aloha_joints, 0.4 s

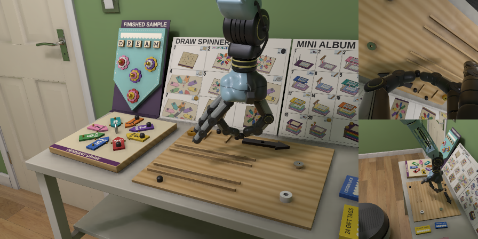R joints 46 76 16 78 -27 32 -126, 665 -413 83, -1 5 -100, -32 95 5, 8, tips 0 -18 158, 30 114 166, 0 13 160, -30 112 167. Torso joints 816. Camera -135 -589 495, 84 36 -40, 36 -93 -8
[0.800, 1.325, 0.286, 1.364, -0.470, 0.557, -2.205, 0.05, 0.000, -0.018, 0.158, 0.030, 0.114, 0.166, 0.000, 0.013, 0.160, -0.030, 0.112, 0.167, 0.816]

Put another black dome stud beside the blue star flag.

[0.650, 1.245, 0.229, 1.603, -0.473, 0.387, -2.020, 0.00, 0.000, -0.016, 0.157, 0.030, 0.114, 0.166, 0.000, 0.010, 0.159, -0.030, 0.111, 0.167, 0.816]
